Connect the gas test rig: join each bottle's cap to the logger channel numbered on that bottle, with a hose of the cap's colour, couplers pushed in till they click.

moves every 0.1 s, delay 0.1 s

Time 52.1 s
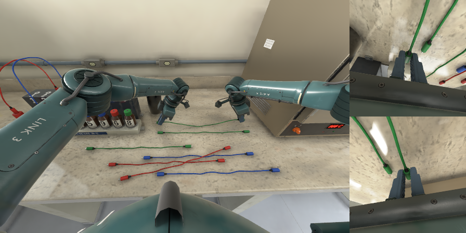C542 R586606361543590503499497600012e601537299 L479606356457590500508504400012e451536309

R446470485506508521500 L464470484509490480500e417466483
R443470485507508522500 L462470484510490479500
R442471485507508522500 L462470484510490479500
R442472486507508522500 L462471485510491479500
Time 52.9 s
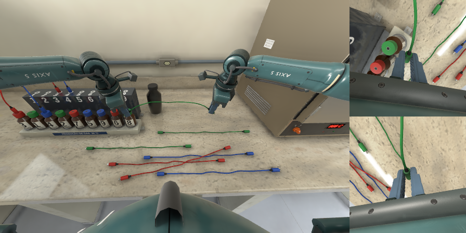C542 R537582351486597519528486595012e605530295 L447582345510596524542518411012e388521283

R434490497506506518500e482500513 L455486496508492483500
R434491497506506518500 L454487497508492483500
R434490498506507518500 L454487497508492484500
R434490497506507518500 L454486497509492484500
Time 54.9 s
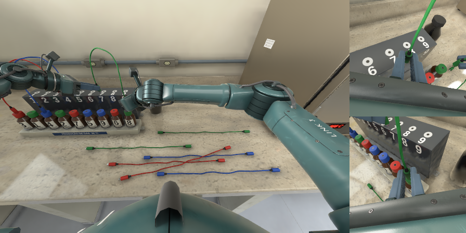C542 R448574354433552553562500578012e559544313 L415566371554552567578500437012e370534259

R493504506501500501500 L522501528e515496529
R495504504 L515501520500499499500
R497502503 L509500511
hold
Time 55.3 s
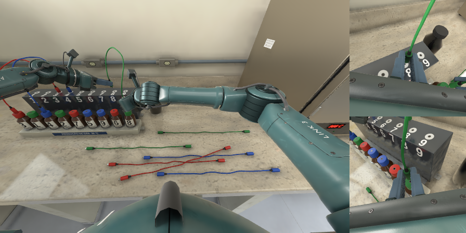C542 R445576356432551553562500578012e556546313 L422566381554551567578500438012e376533271

L500500500501500500500
hold
R500500500
hold
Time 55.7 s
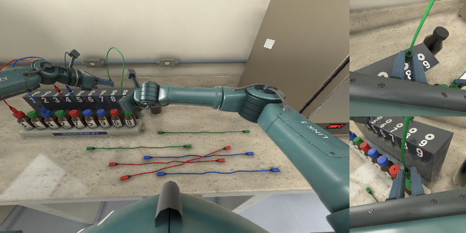C542 R445576357432551553562500578012e556546313 L423566383553550568579500438012e377533272

hold
hold
R500502499500500501500 L500503500
R501504499500500502500 L500506500501500500500
R501506499 L500508500
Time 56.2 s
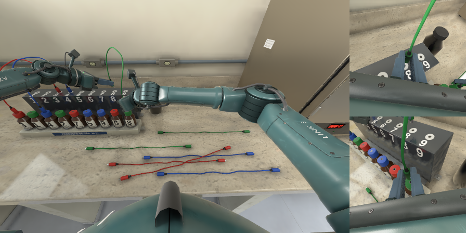C542 R445576357432550553562500578012e556547313 L423567382554550568579500438012e377533272

R500505500500500501500 L500508500501500500500
R500505500 L500507500
R500505500 L500506500
R500505500 L500506500
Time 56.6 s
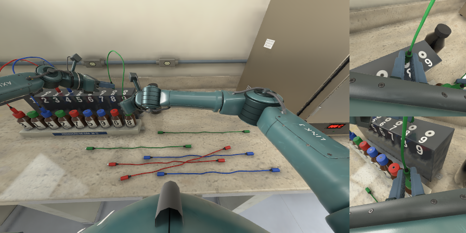C542 R445578357431549553562501578012e556549313 L423570382554549569579501438012e377535272

R500506500 L500506500
R500506500 L500507500
R500507500499500499500 L500509500499500501500
R500511501498500498500 L499512501497500501500
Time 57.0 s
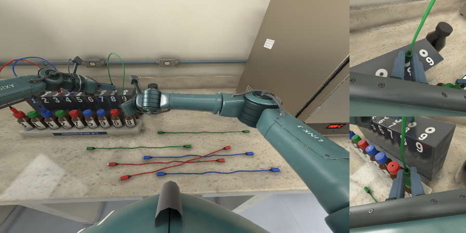C542 R445580357431549554562501578012e556551313 L423572383554549569579501438012e377536272

R500514501497501498500 L499517501496500501500
R500518501497501497500e496500500 L500521501496500502500
R499521501496500497500 L500525501496501502500
R499525502496500496500 L500529501494501502500
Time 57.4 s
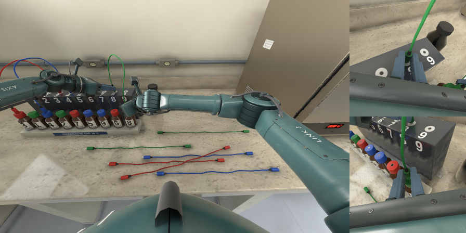C541 R445581357431549554562501578012e555551314 L423573383553549569579501439012e376537274

R499528502495500496500 L500533502
R499528502 L500530501
L500530501493501503500
hold
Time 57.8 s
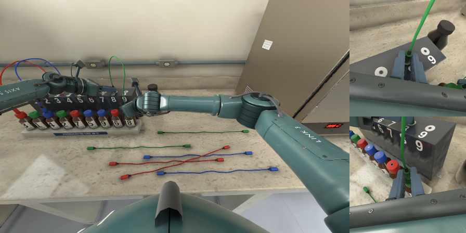C541 R445582358431548554562501578012e555552314 L423574384553548570579501439012e376538275

hold
hold
hold
R499518502 L500522501494501503500
R499512501497500497500 L500514501495501502500
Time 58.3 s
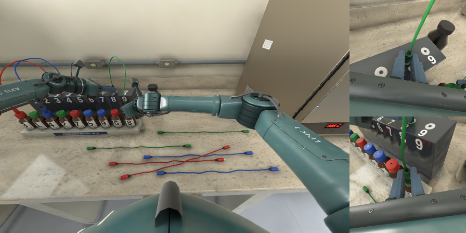C541 R445583358431548554562501578012e555552314 L423574384553548570579501439012e376538275

R500506501498500498500 L500507500497501501500
R500501500500500500500 L500501500499501501500
R500499500 L500498500
R500497500 L500497500
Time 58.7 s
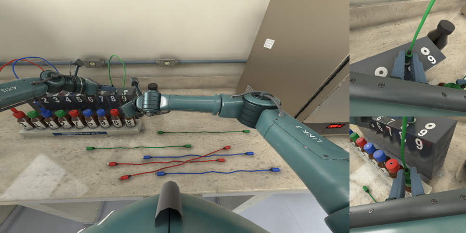C542 R445582356431549554562501578012e556551313 L423573383553549569579501439012e377537272

L500497500500500500500
hold
hold
hold
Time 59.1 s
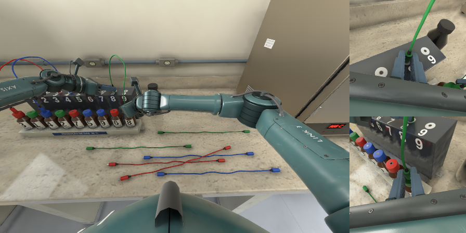C542 R445582356432550553562502578012e556551312 L423574382553550568579500438012e377537272

R500497500501500501511 L500497500501500500511
hold
hold
L500503499
R501502500
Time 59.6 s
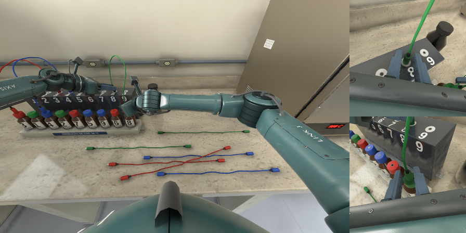C542 R445581357431549554562501578023e556551313 L423572383553549569579501438023e377536272

L499500498
R503497497 L497497496
R507493494 L495494493
R510489492 L490491487
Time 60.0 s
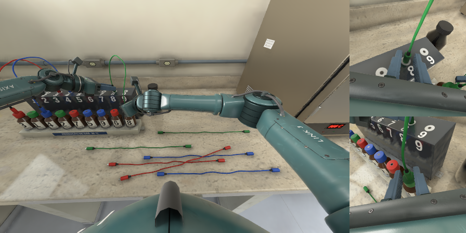C542 R446581356431549554562501578023e557551313 L423572382553549569579501438023e376536271

R513487490500500499500 L485488479
R513486490499499498500 L476488470499501501500
R511487491499499497500e512484500 L470492461499501502500
R510488492499499497500e510483500 L465494455498501503500
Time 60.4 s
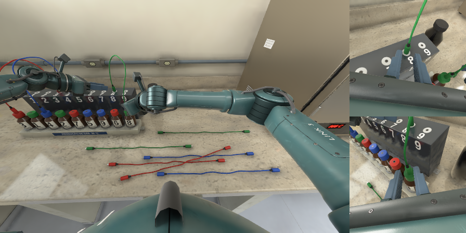C542 R451575352432550553562501579023e562548313 L416567373553550568578501438023e372536262

R509489492500498496500 L462495452498502503500
R510490492499498495500 L463497451497502503500
R512489492499498495500 L466497451497502504500
R519493491498496492500 L477501454496503507500
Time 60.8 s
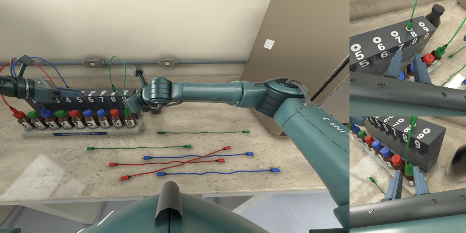C542 R455571349433554551560498580023e566541313 L401565354552554566577503437023e366539242

R528498490498493487500 L495504459493505511500
R540504489497491482500 L514509465489506515500
R550509487496490477500 L529512470487507519500
R555511486495488475500 L537514472486508521500
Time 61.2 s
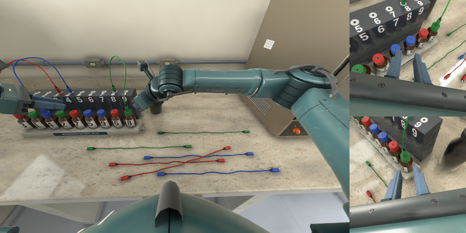C542 R467569345440567544552491585023e574533311 L398567336547567557573507432023e365542231

R556511486494488474500e523480489 L539514473486509522500
R557511486494488474500 L539514473485508522500
R558510486495488473500 L538513473485508521500e505483534
R559510486495487473500 L538513472486508521500
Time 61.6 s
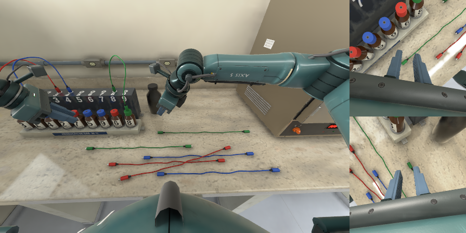C542 R490573339462587530531482593023e584525306 L413572324527589537561514422023e366539238

R559510486495488474500 L537512472486508521500
R556511488495489475500 L535514473486508520500
R553515489496490476500 L533517476487507519500
R547520491496491479500 L529522479488506516500
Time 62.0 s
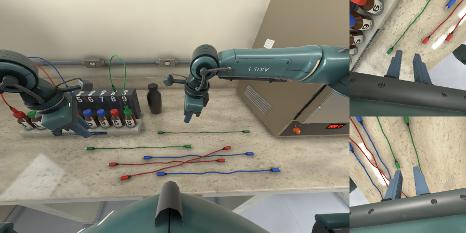C542 R514578332492598519507481598023e591521303 L429577313501599516547514413023e370530257

R542526492497492482500e507502497 L526526481490506514500e528486545
R538529493497492483500 L524529482491505513500
R536530493497493484500 L522529483492505512500
R535531493497493485500 L522530484491504512500
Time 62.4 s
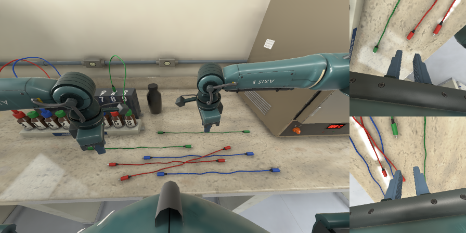C542 R532588329517597515490486599023e594522301 L440588304479598502537510408023e382524277

R535531493498493485500 L522530485491504512500
R533529493498493486500 L522529485492504512500
R532527494497494486500 L521528485493505511500
R527522495498495488500 L518523488494504509500
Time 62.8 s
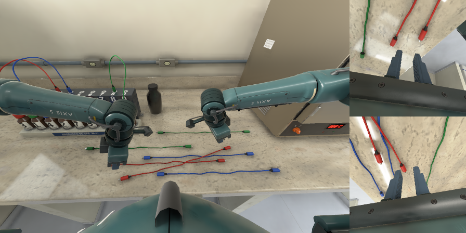C542 R547601325536592515477494597023e596527301 L450600298461592492530504405023e400527295

R519517496499496491500 L512516491495502506500
R511509498499498495500 L507509495497501503500
R504503499
hold
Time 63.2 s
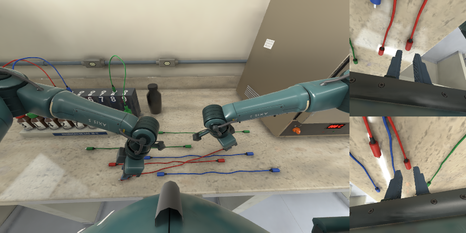C542 R556609324547587515471500596023e597530301 L456608294452587487525500403023e412532302

L500500500500500500500
hold
hold
R502504501 L498504500
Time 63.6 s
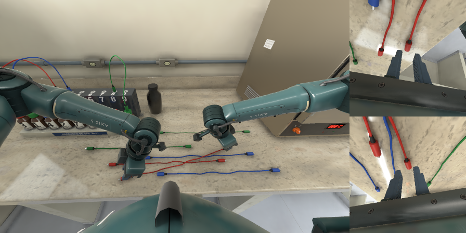C542 R556609324548587514471500596023e597530301 L456608294452587487525500403023e413532303

R505509502 L496509499e500501500
R507513503 L495513499500499500500
R506514503 L496514500
R504513502 L498513500
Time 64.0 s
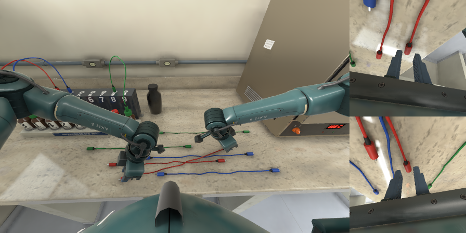C542 R558613325548587514471500596023e597531301 L454612293452587487526500403023e412533303

R501510501 L499511500
R500507500501500500500 L500508500
R500505500 L500505500
R500503500 L500503500
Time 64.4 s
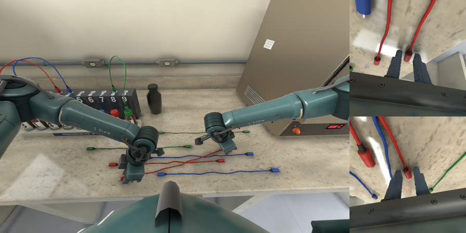C542 R559617325548587515471500596023e597534302 L454616293452587487526500403023e412536303

hold
hold
R500502500500499500477 L500501500500499500477
hold
R500502501500500500500 L500501500500500500500
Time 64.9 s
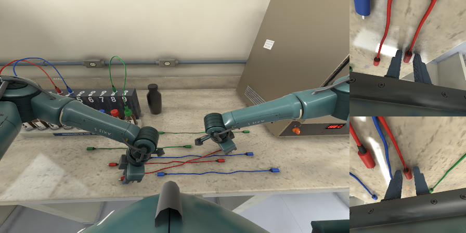C542 R559617325548587515471500596022e597534302 L454617293452587487526500404021e413537303

L500501501
hold
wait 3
R500500500 L500499501
R500498500 L500497501
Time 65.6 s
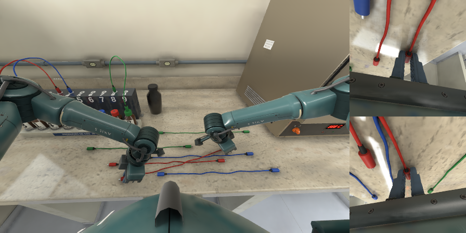C542 R559617325548586515471500596012e597534302 L454617293452586487526500404012e413537303

R498491500500500501500e499492499 L500490501
R495481500500501502500 L500482501501499499500
R486474501501503505500 L495475504504498496500
R475471502503506510500 L487471509507496491500
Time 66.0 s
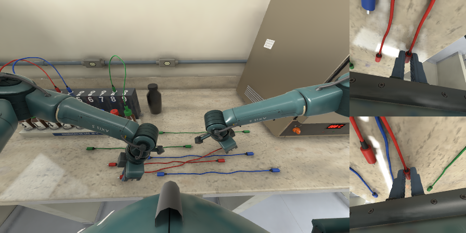C542 R558613325547587515471499596012e597531301 L454612294452587487527501404012e411534302

R463469504505509516500 L477469514510494487500
R453468506506511521500 L469469517513492483500
R447469507506513524500 L466469519515490481500
R445468508507514525500e495492501 L465468521515490481500
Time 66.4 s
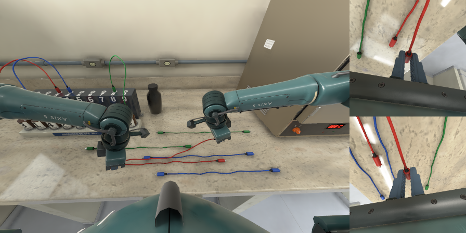C542 R543600327529594516484488598012e597527300 L445600299469595497536508407012e391527287

R445469508507513525500e490493503 L464469522515490481500
R444471509507513524500e489495505 L463470522515490481500
R441476510506513524500e484498508 L460474523515490482500
R437481510506512523500 L457478525515491482500
